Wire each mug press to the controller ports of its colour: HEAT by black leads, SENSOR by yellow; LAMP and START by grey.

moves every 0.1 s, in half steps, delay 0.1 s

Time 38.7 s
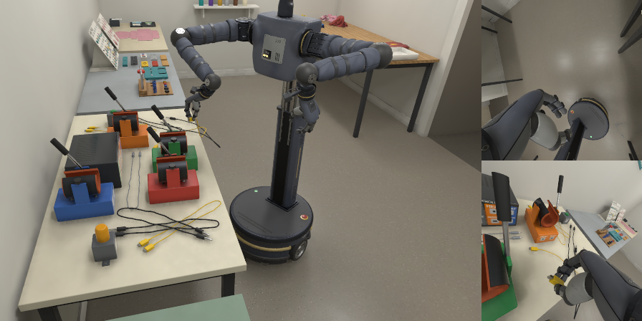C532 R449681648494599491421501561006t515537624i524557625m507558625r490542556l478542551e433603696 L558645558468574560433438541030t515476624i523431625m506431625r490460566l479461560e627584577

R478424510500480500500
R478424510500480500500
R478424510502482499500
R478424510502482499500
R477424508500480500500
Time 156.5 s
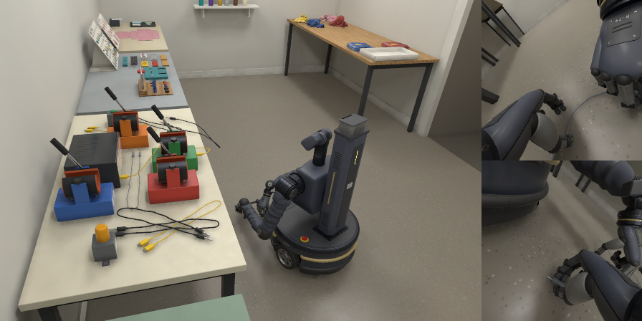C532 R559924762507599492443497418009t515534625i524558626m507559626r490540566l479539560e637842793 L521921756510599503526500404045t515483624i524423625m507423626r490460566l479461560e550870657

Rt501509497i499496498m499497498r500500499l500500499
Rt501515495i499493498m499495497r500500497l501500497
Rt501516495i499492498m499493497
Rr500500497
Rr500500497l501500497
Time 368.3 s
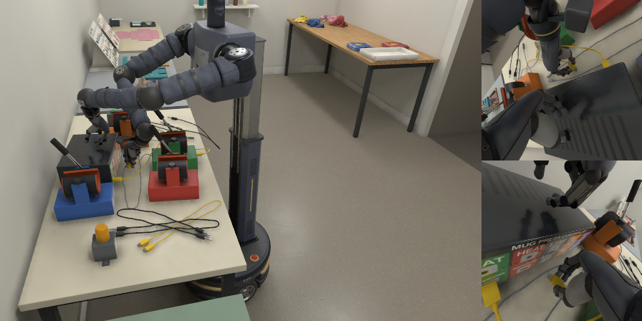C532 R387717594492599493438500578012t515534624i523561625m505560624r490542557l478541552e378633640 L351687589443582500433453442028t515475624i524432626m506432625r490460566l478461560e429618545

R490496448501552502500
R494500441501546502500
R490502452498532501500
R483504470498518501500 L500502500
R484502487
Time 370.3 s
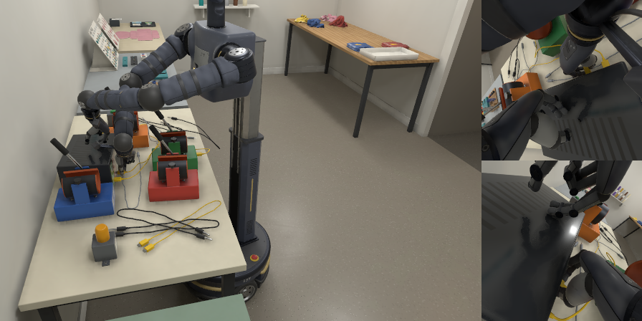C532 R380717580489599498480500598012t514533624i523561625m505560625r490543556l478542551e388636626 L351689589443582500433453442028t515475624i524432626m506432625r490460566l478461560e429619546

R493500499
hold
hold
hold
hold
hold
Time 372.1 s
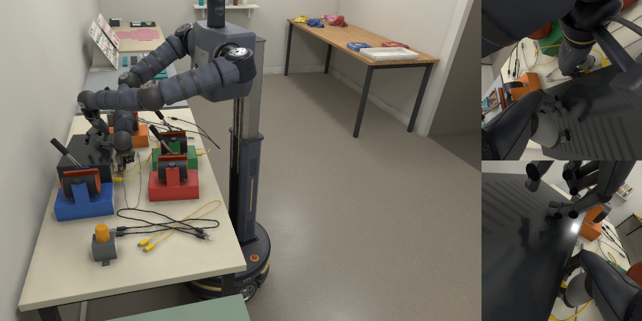C532 R380717580489599494480504598012t513533624i523560625m506560625r490543556l478542551e386636629 L351689588443582500433453442028t515475624i524432626m506432625r490460566l478461560e429619546

R496504495512500503500e525512478
R495502493512500503500
R495502493508500503500
R496502495501500502500e507508497
R494500496496500500500
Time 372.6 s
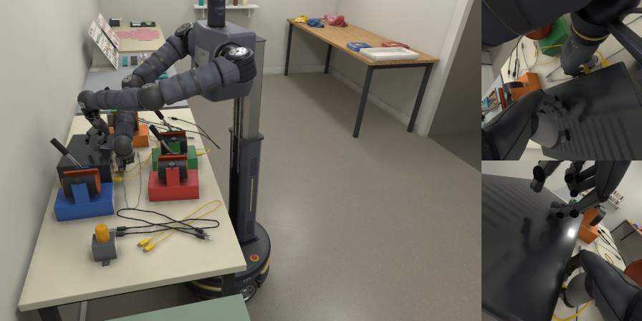C532 R380717580488599502480495598012t514533624i523560625m506560625r490543556l478542551e390638624 L351689588443582500433453442028t515475624i524432626m506432625r490460566l478461560e429618546

R492500497490500498500
R492498497486500497500e476490521
R492496497488500498500
hold
R492500497503500501500
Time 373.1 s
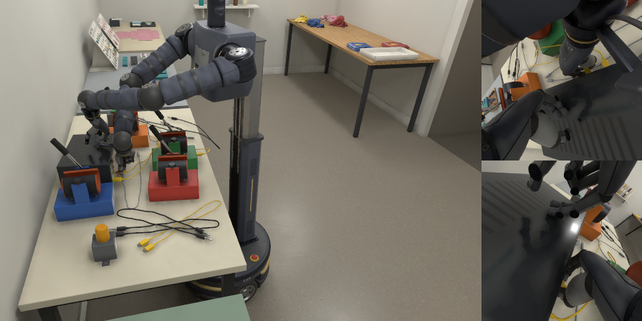C532 R380717580490599494480504598012t514533624i523561625m506560624r490543556l478542551e387637628 L351689589443582500433453442028t515475624i524432626m506432625r490460566l478461560e429619546

R492502497508500503500
hold
hold
hold
hold
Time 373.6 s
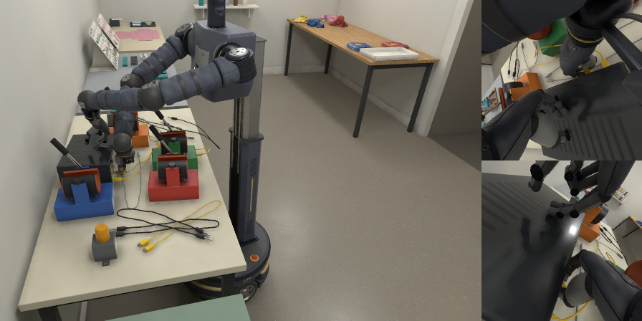C532 R380717580489599498480500598012t514533624i523560625m506560624r490543556l478542551e388638627 L351689588443582500433453442028t515475624i524432626m506432625r490460566l478461560e429618546

hold
R495500498t507529487i498484493m500485493 L499512498
R495502498 L499522498
L497526499
R492502497 L494528496i501495501
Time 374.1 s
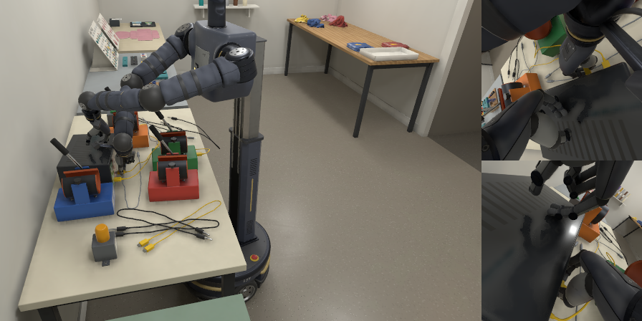C532 R380717580489599498481500598012t515533624i523560625m507560624r490543556l478542551e388638627 L352690589443582500433453442025t515475624i523437624m506432625r490460566l478461560e429619546

R485502496 Li501492502
R479502492 L490522491i501489503
R474502490 Li502487504
R471502489 Li502485504m501498501
R468502486 Li502483504
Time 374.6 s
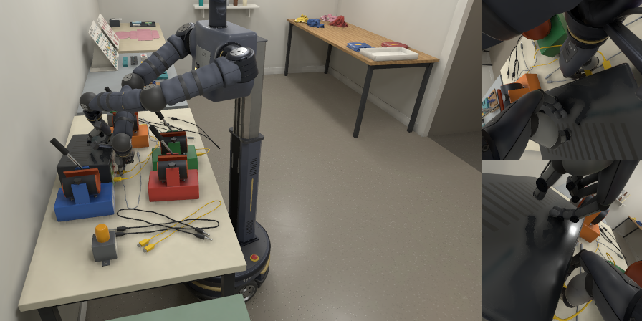C532 R379717580489599498481500598012t514534623i523561625m507560624r490543556l478542551e389637626 L352691589443582500433453442023t515474624i522440623m506433625r490460566l478461560e429620547

R465502485t505530486i498484494m498486493 Li503481504m501497501
R468502486 Li503480504
R470504487499498503500 L490520491i503478504
R482504493e502504504 L490512491i503477504m500497501
R492504497 L490506491i503476504
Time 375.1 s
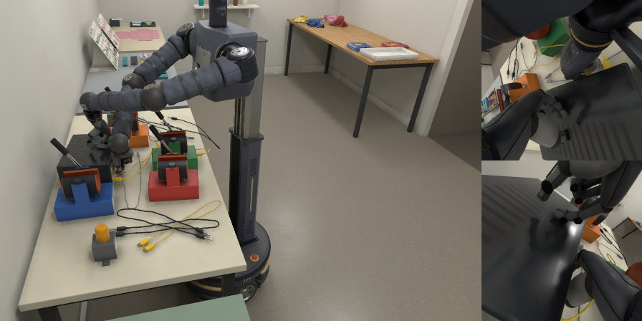C532 R378717579490599499480499598012t511535623i522562625m505561624r490543556l478542551e389637625 L352691589442582500433453442024t515474624i523438623m507431625r490460566l478461560e429620547

R492504497 L492506492i503476504m500500501
L495510498i503477503m500501500
R490502498 Lm500502499
Li503479501
hold
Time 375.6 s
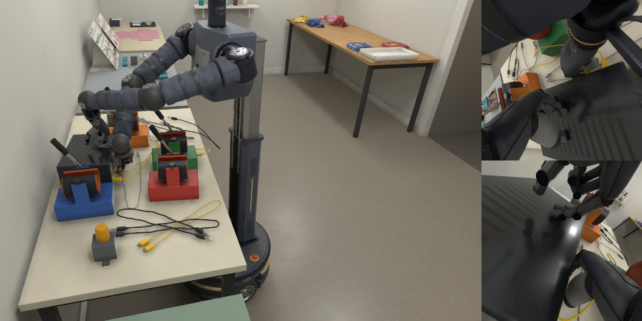C532 R379717579489599498480500598012t512535623i523562625m505561624r490543556l478542551e389638626 L351689588442582500433453442028t515474624i523432626m506432625r490460566l478461560e429619546

R492502497 L497514499
R503502501 L497508499i504479501
R511502504 L498500501
R512502503
Rt504530487 L503504503
Li502485501
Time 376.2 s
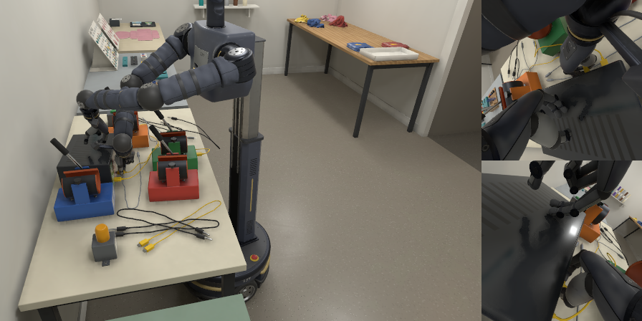C532 R380717580489599498480500598012t513534623i523562625m505561624r490543556l478542551e389639627 L350689588442582500433453442030t515474624i525427626m506432625r490460566l478461560e429618546

Li501486501
Li501488500
Li501489500
Li501490500
Li501491501
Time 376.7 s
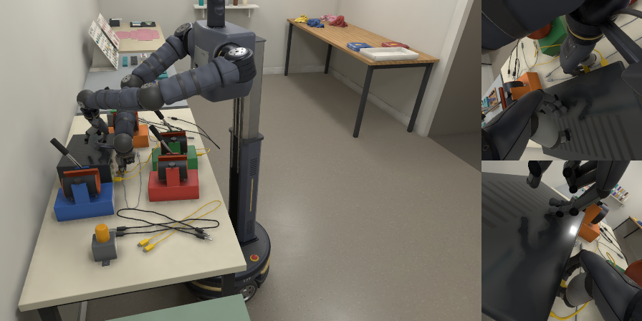C532 R380717580489599498480500598012t512534623i523561625m505561624r490543556l478542551e389639627 L351689588442582500433453442030t515475624i524427626m506432625r490460566l478461560e429618546

R501500502i498485494 L503502501i501492501
R503500501 L503486501i501493501
R505500502t506529487m500486494 L502464499i501494501
R510500502 L498438494i500503499
R512500502 L496420486i499510499
R516500502 L496414480i499510499
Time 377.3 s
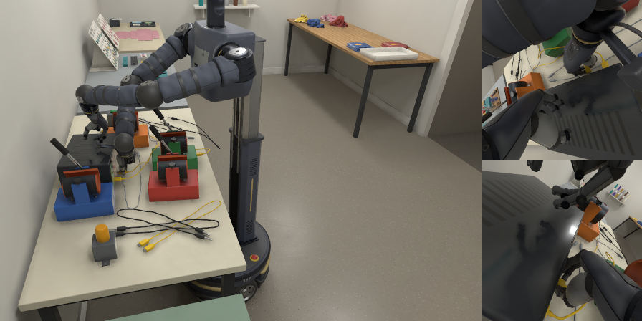C532 R381717580489599498480500598012t512534623i523561625m505561625r490543556l478542551e389639627 L351681588443582500433453442033t515475624i525421627m506432625r490460566l478461560e429614543

R518500505t506528488i498486495 L491414475
R513498520500490500500 L491418475
R508496538500478500500 L491426475
R505494548500472500500 L493444483
R506492554499470498500 L495462489
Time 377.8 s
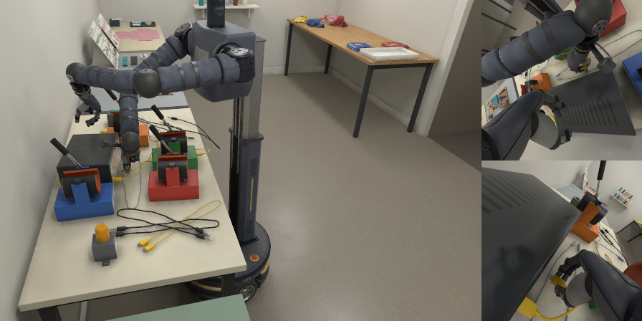C532 R385717586489599497470500595012t512534623i523562625m505561625r490543556l478542551e384639635 L349657581443582500433453442028t515475624i524431626m506432625r490460566l478461560e429601538

R508492553501470497500 L498480494
R507494551502470499500e470480541
R507496547502474499500e472472530
R506496539502478499500e477476523
R505496522500488500500
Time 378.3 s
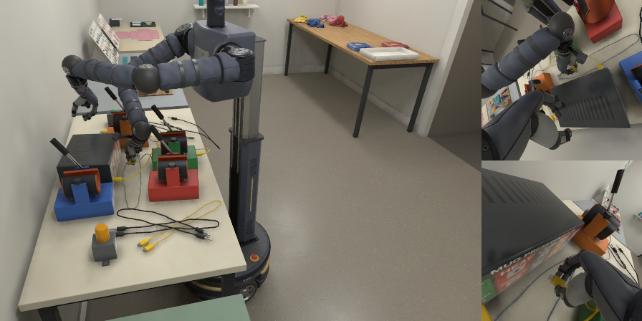C532 R387715599491599494446500584012t512534623i523562625m505561625r490543556l478542551e376633645 L348654580443582500433453442028t515475624i524431626m506432625r490460566l478461560e429600538

R503500507500496500500
R500500500
hold
hold
hold
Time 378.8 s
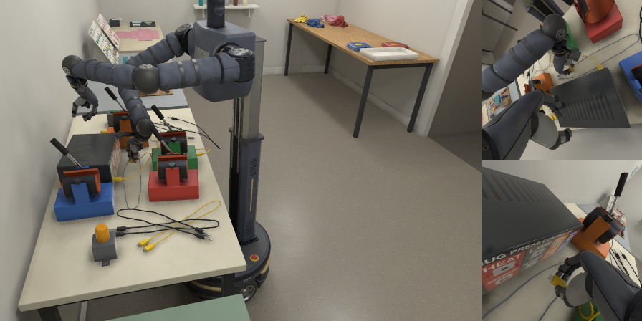C532 R387715601491599494442500582012t512534623i523562625m505561625r490543556l478542551e376633646 L348654580443582500433453442028t515475624i524431626m506432625r490460566l478461560e429600538

hold
hold
hold
L503500501
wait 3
R482496510500516500500t504528488i499486495
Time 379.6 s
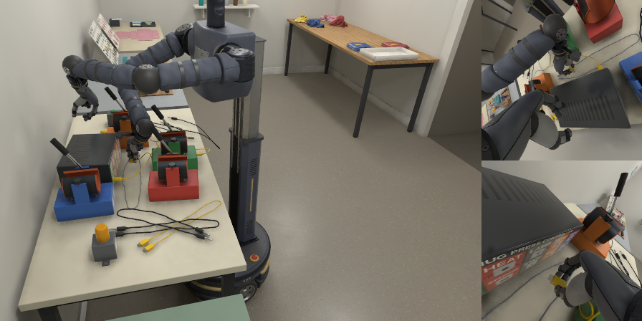C532 R387715601491599494443500582012t512534623i523562625m505561625r490543556l478542551e376633646 L348654580443582500433453442028t515475624i524431626m506432625r490460566l478461560e429600538

R465494520498532501500
R461502526499546503500
R469514524499552503500
R472518516499542503500
R474512509500526500500
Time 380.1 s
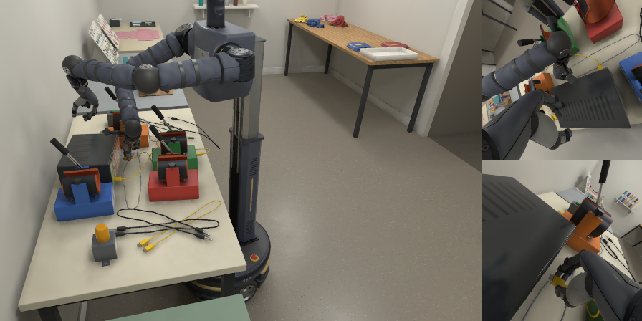C532 R379716606488599497474500597012t512534623i524561625m505561625r490543556l478542551e375634650 L348654580443582500433453442028t515475624i524431626m506432625r490460566l478461560e429600538

R484506503500512500500
hold
hold
hold
R498498501
R494498501
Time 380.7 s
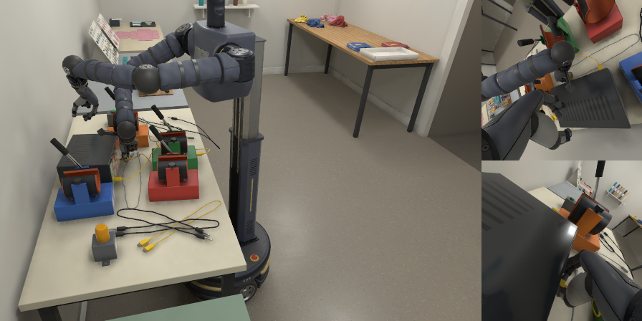C532 R376717607488599498482500598012t512534623i524561625m505561625r490543556l478542551e375635651 L348654580443582500433453442028t515475624i524431626m506432625r490460566l478461560e429600538

R491500500
R490500498
R492500497t506528487
R492500497
R492500497
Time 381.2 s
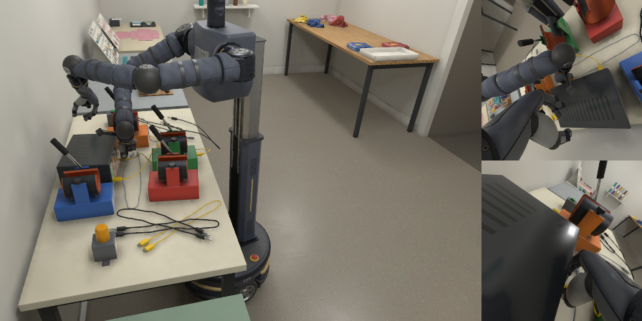C532 R375717607488599498482500598012t511534623i524561625m505562625r490543556l478542551e375635651 L349654580443582500433453442028t515475624i524431626m506432625r490460566l478461560e429600538

hold
hold
R489500496t508527488m500484492
R487500495
R486500493
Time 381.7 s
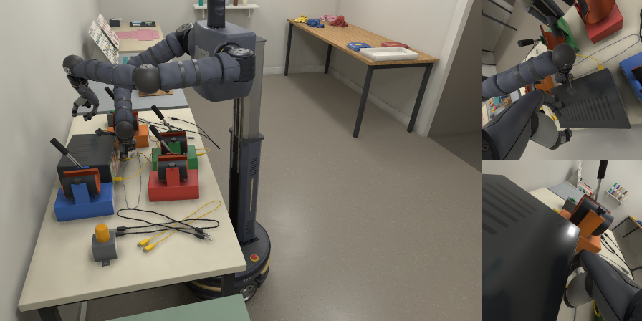C532 R375717607488599498482500598012t510535623i524561625m506562625r490543556l478542551e375635651 L349654580443582500433453442028t515475624i524431626m506432625r490460566l478461560e429600538

R483500492
hold
R483500492t510527488
L496502495
hold
hold
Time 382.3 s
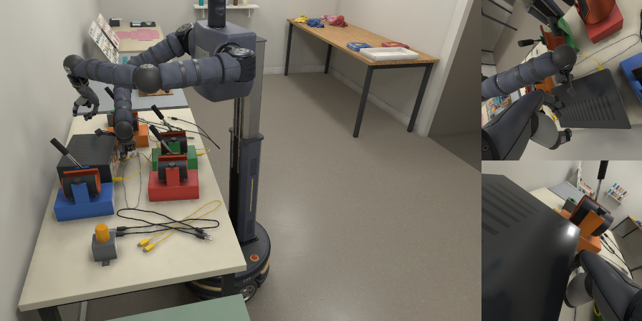C532 R374717607489599498482500598012t510535623i524561625m506562625r490543556l478542551e375635650 L349653580443582500433453442028t515475624i524431626m506432625r490460566l478461560e429600538

hold
R478500490
R473500488 L496504500
Rt508526489i498485495m499485494
hold
